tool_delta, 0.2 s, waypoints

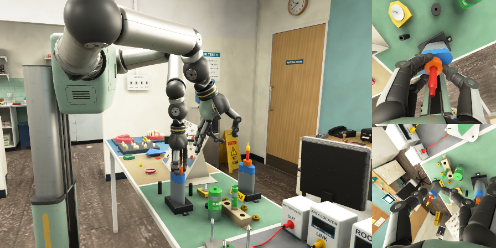R 130 179 800, 43 87 24, -90 44 2, 27, tips 0 -23 145, 23 103 129, 0 22 147, -23 102 129. L -30 358 1005, 0 100 0, -14 0 -99, 32, tips 0 24 144, 23 -10 147, 0 -25 146, -23 -2 145. Base. Camera 525, 0 17 98, 100 0 0

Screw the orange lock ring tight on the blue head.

R500500500500500500499t500500500i500499500m500500500r500499500 L501498501500500545485t500488496i500510496m500509497r500496502 B500500500
